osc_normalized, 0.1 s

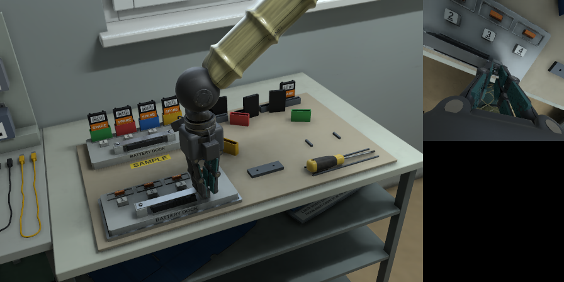R 673 54 79, 0 0 -100, -20 -98 0, 15. Base. Camera 71 503 667, 66 -52 -54, -64 -76 -5

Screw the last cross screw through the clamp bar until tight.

[0.001, -0.015, 0.000, 0.000, -0.001, 0.326, 0.74, 0.000, 0.000, 0.000]
